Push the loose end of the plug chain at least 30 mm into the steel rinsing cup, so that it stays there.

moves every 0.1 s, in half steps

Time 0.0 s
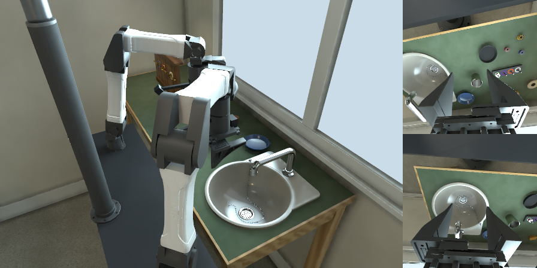C536 R499637404501600501453500588075 L482637458501600501454500589075

R500500500500500500460
R501504498500496500460 L499500513500494500500
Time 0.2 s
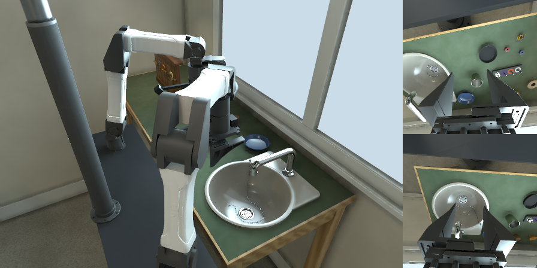C536 R499637404501600501453500588050 L482637458501600501454499589075

R504510493499490502461 L501500535500486500500
R508520486498478503500 L501500563500474500500
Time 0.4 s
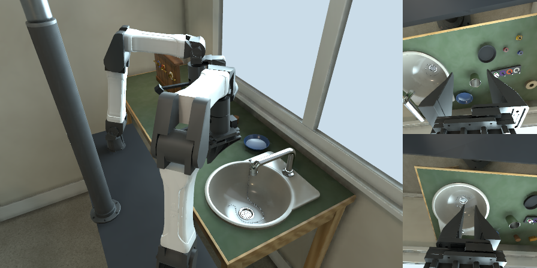C536 R499637403500600500452500588023 L482637461501600501451499587075

R511532481499466506500 L498500591500464500500
R516540477498454508500 L492498609500456500500
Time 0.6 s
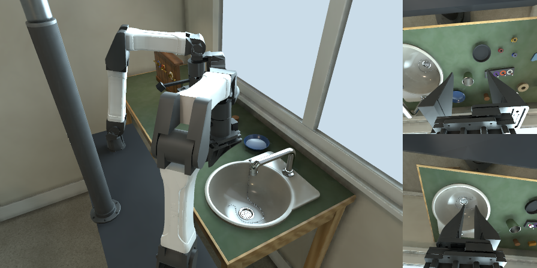C536 R500640401499600498447501585023 L482637468500600501443499582075

R519548476498444511500 L484498620500452500500
R521550475498438511500 L474498624498448499500
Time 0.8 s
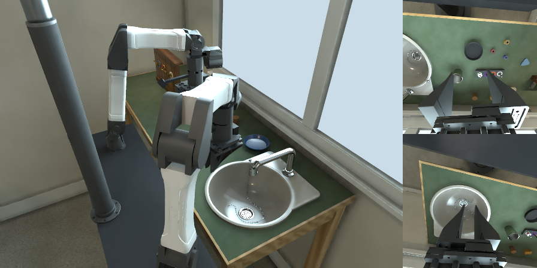C536 R501643398497600496437501578023 L481637478500600502432499573075

R523554476498434511500 L465498623498448499500
R523554476499434509500 L456498620498448499500
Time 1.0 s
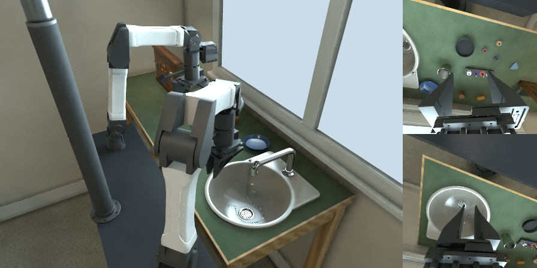C536 R502647396495600493427501569023 L478637488500600502422499563075

R525556477499434509500 L449498616498448499500
R525556480500434507500 L440498611498448499500
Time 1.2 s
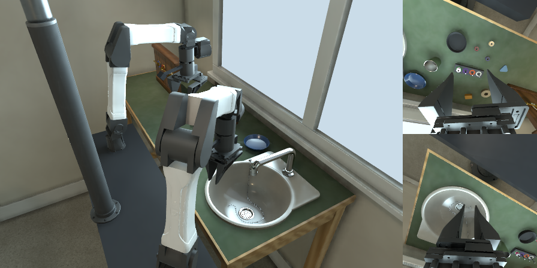C536 R504651394493599491418500558023 L474637497499600502414499551075

R526558483499432506500 L433498607498450499500
R530558485500432504500 L427498599498450499500
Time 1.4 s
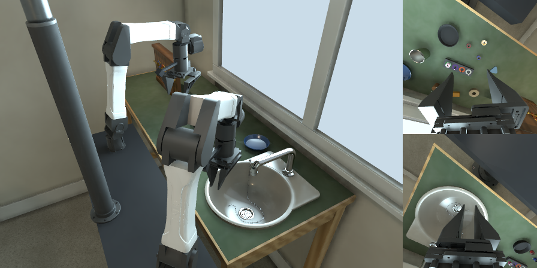C536 R505654392493599489412499548023 L470637504499600502409499541075

R530560488500432504500 L421498593499450497500
R536560491501432503500 L424498579499456497500
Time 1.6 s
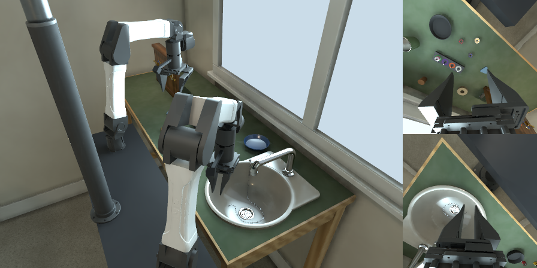C536 R506658390493599487406498535023 L464637512499600502404499528075

R538560494502432501500 L432498565499462497500
R540560498502432501500 L452498544499474497500
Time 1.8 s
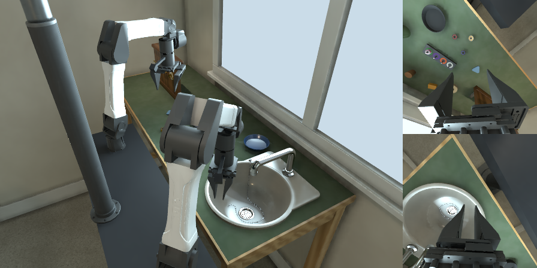C536 R508663389493599485402496517023 L457637519499600502401499515075

R545562503502432501500 L473500523
R547564506502434501500
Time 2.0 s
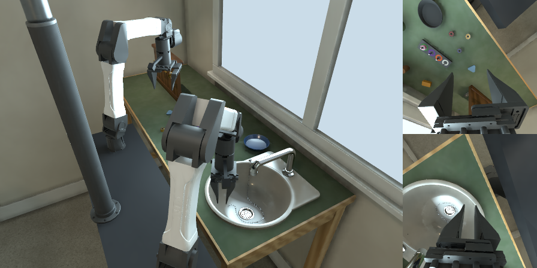C536 R510666388494598483400495507023 L454637520499600502401498511075

R551566511502432501500
R554570518503432502500 L503498499499500497500
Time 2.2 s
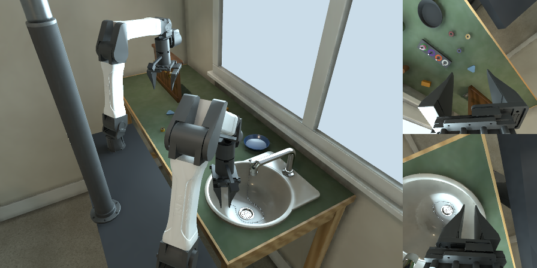C536 R513672388496598482401494489023 L454637521499600501401499510075

R557576526502432504500
R560584537502432504500
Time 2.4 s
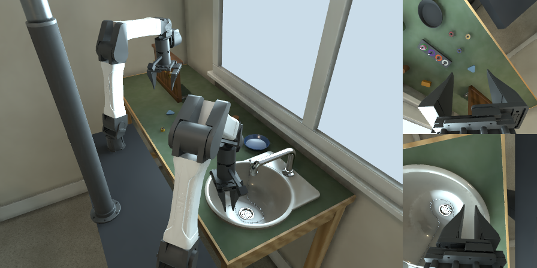C536 R516677389497598480404492475023 L454637521499600501400499510075

R560590549501434505500
R559596557503434506500
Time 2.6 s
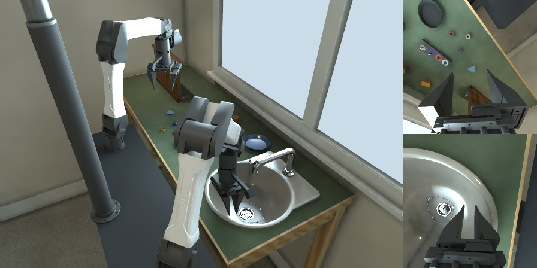C536 R519682391497598479407490465023 L454637520499600501400499510075

R557600561502436508500
R549592556500444507500
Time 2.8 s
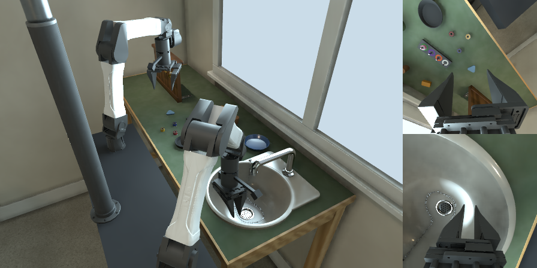C536 R522689394497598478413487452023 L454637520499600501400499510075

R540578546500452507500
R529554533500464504500
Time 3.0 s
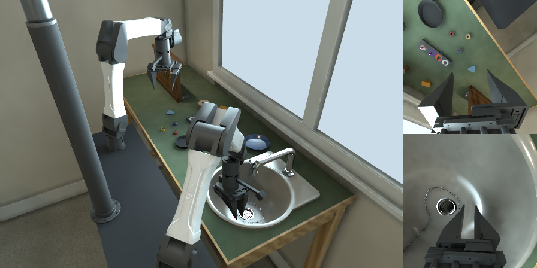C536 R525697398498597477421484440023 L454637520499600501400499510075

R520532521
hold
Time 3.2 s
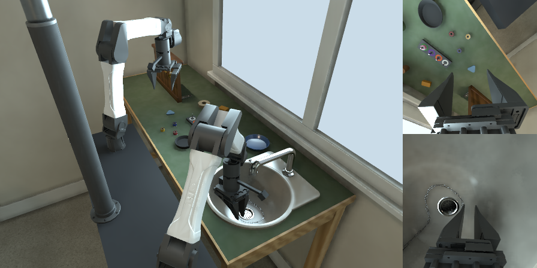C536 R526700400498597477425484436023 L454637521499600501400499510075

hold
hold
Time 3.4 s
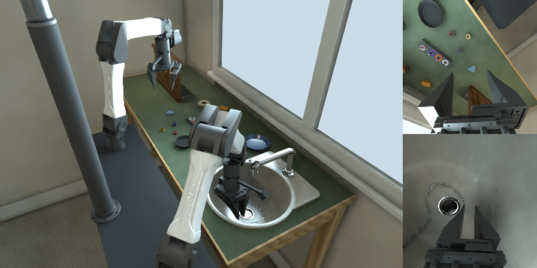C536 R527700400498597477426484435023 L454637521499600501400499510075

hold
R506504501501496498497
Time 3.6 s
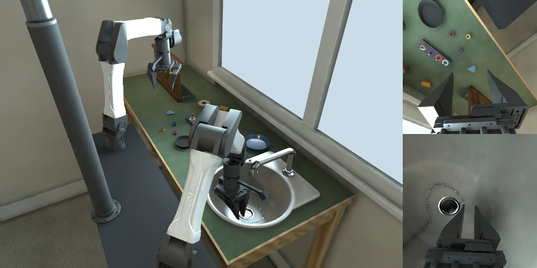C536 R527700400498597477426484435022 L454637521499600501400499510075

R509516505500490500500
R513528510498484503500
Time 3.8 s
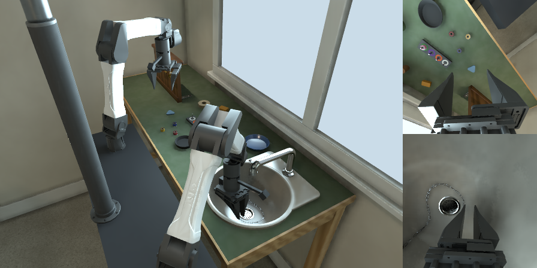C536 R527701400498597477427483434020 L454637521499600501400499510075

R517542514497478505500
R519544518497476505497
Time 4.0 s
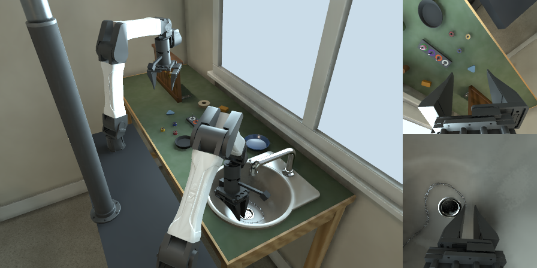C536 R528704401498597476430481431017 L454637520499600501400499510075

R517538514498478503500
R511530509499484502497
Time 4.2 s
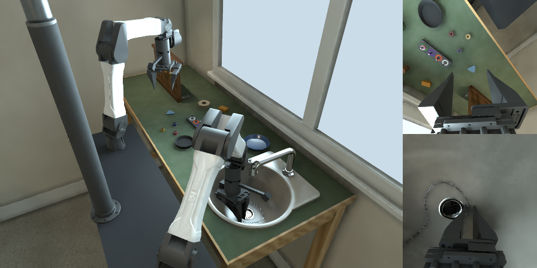C536 R529707402498597475434480428014 L454637521499600501400499510075

R509522505
R505516503500494500497
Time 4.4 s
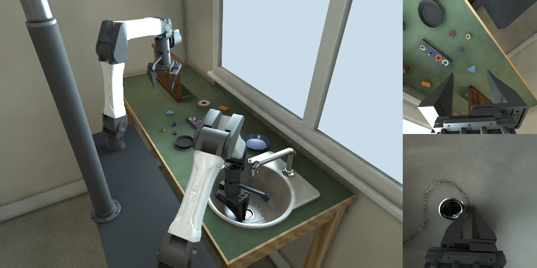C536 R529707402498597475435480427010 L454637521499600501400499510075

hold
R504514500500498500497
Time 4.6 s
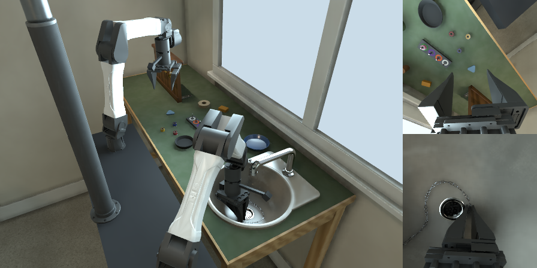C536 R529708403499597475435480426005 L454637521499600501400499510075

R503514499
R501514498500498500497
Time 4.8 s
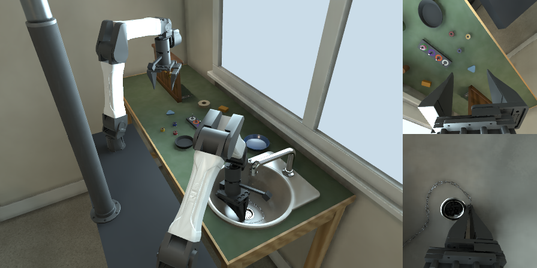C536 R529708403499597475435480427005 L454637521499600501400499510075

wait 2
R499510497501500503500
R497496498506502501500
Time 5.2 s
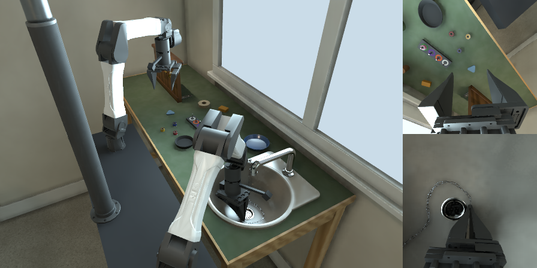C536 R530708403499597475435480426002 L454637521499600501400499510075

R496476500512508500507
R491450499523514497500
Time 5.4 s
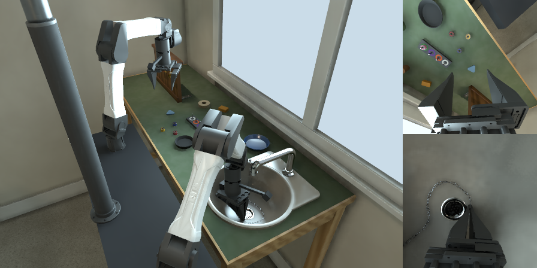C536 R530707403499597476435481426002 L454637521499600501400499510075

R489424503532520493507
R485408505544524488500
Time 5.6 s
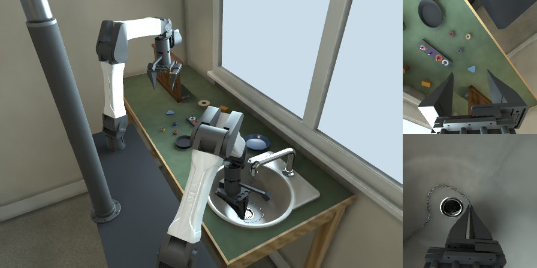C536 R529702401499598481433486427003 L454637521499600501400499510075

R481402505549524487500
R475400507555524485500
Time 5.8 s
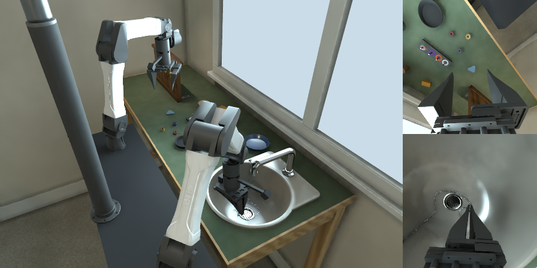C536 R527694401502600491429495430003 L454637521499600501400499510075

R470396512557524485500
R460390525557522485500
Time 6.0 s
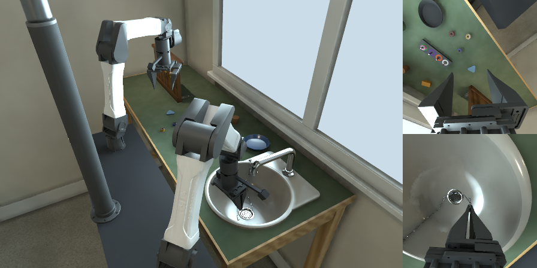C536 R526688400505600501426504432003 L454637521499600501400499510075

R449386540558518487500
R439386562554514490500
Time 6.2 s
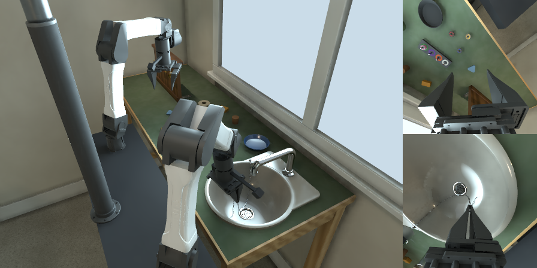C536 R522677402510598517424519438003 L454637521499600501400499510075

R428390576550510494500
R420400590541506496500
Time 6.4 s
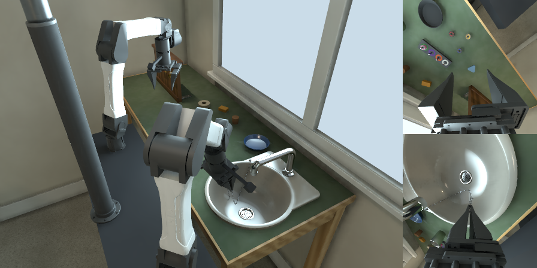C536 R518671405513595527424527441003 L454637521499600501400499510075

R416408597533502498500
R414416600528500500500
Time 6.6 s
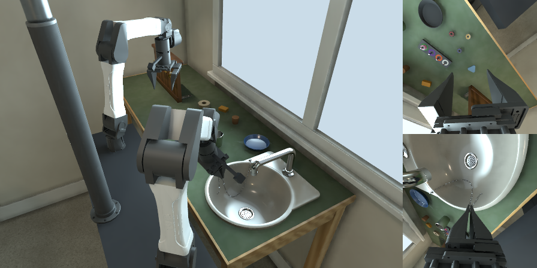C536 R510661415513591540425535444003 L454637520499600501400499510075

R415422599520498502500
R414432596512496503500
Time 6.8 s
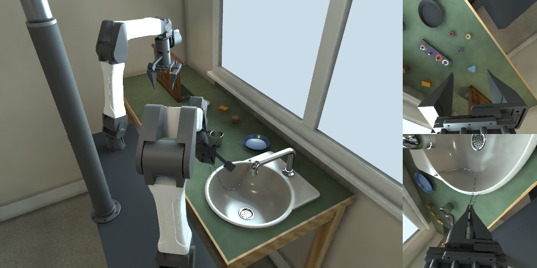C536 R504656421512588546426539445003 L454637520499600501400499510075

R415442594508494502500
R415448594503492502500
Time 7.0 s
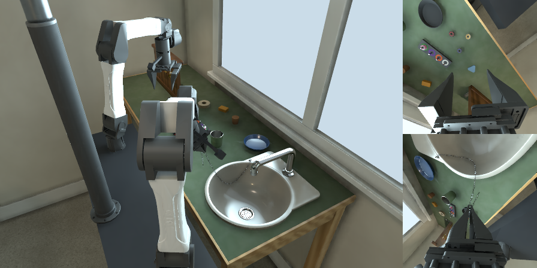C536 R498650430510586551428541445003 L454637521499600501400499510075

R417452595501490503500
R421454600498488503500
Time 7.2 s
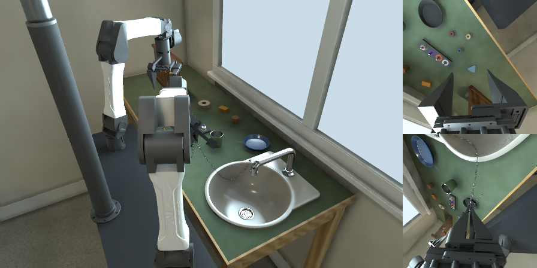C536 R489644441507584554430543443003 L454637521499600501400499510075

R426458603497486505500
R434460605495486504500
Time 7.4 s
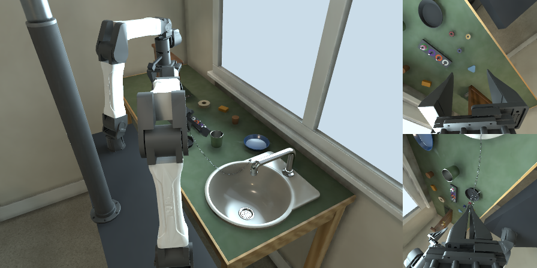C536 R483640451504582556431544442003 L454637521499600501400499510075

R443464603493484505500
R462474589491484504500
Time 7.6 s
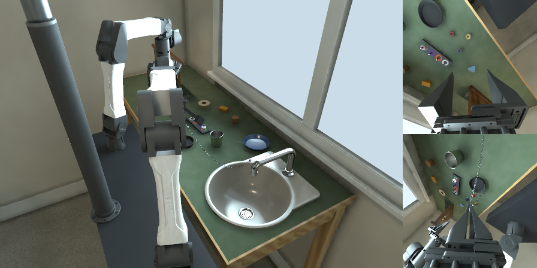C536 R479636459502581558433544441003 L454637521499600501400499510075

R485486565488486500500
R523504536487490495500
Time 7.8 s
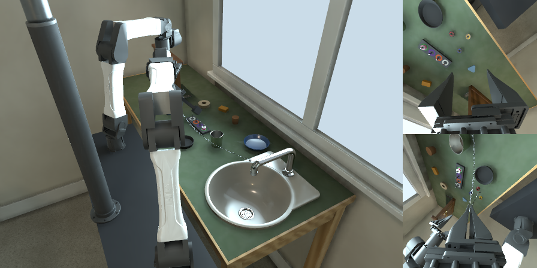C536 R476632470499580560434545439003 L454637521499600501400499510075

R557516517490494490500
R597524503492498486500
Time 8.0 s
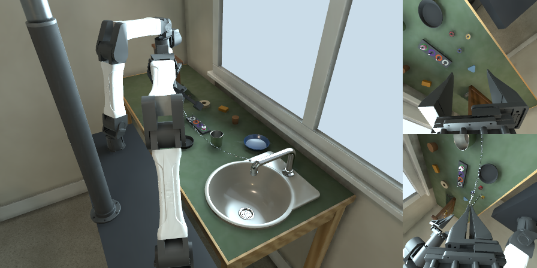C536 R479632473499581559435545438003 L454637521499600501400499510075

R625526501498500483500
R638524506505500484500
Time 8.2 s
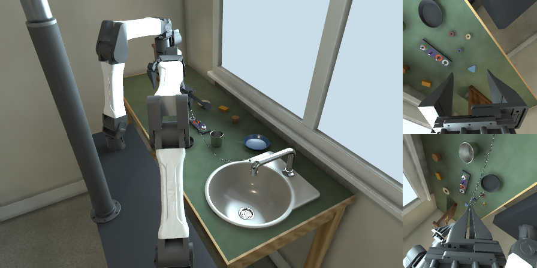C536 R485634472502582557436545438003 L454637521499600501400499510075

R636514512512498484500
R617502522518496485500
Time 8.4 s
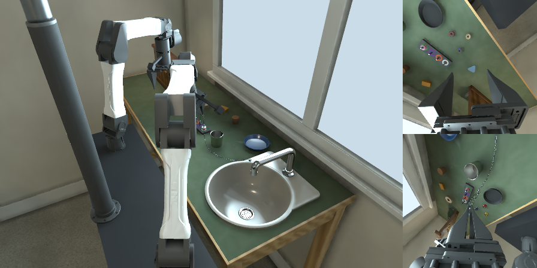C536 R498638471507583555436546438003 L454637521499600501400499510075

R590496524517496487500
R555490525515494490500
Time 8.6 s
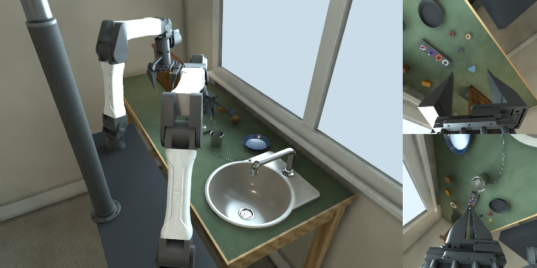C536 R507639471510582557438549439003 L454637521499600501400499510075

hold
hold
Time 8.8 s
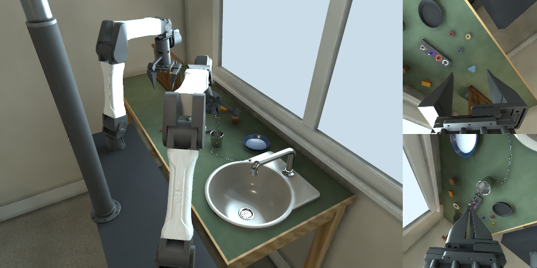C536 R510639472511580559439552440003 L454637521499600501400499510075

hold
hold
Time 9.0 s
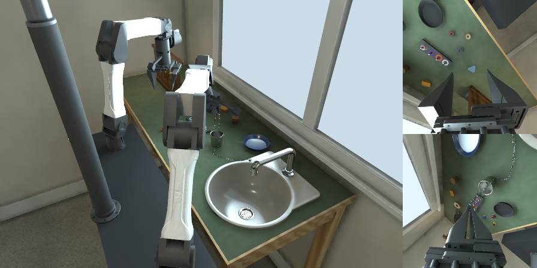C536 R511639473511579560440553440003 L454637521499600501400499510075

hold
hold
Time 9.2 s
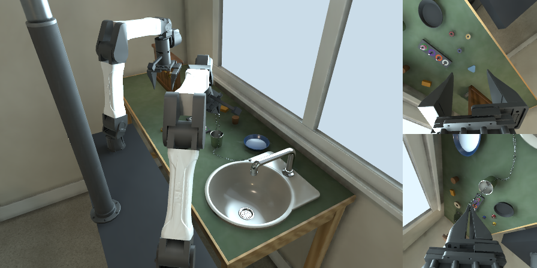C536 R511639473511579560440553440003 L454637521499600501400499510075

hold
R505502515505498499500
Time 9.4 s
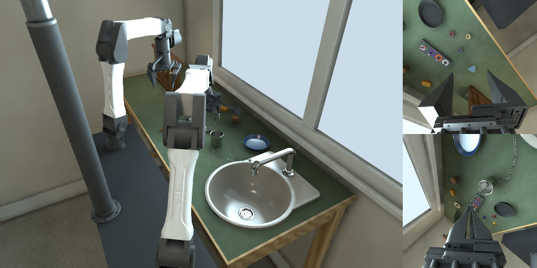C536 R511639473511579560440553440003 L454637521499600501400499510075

R511514520
R512534523503498499500
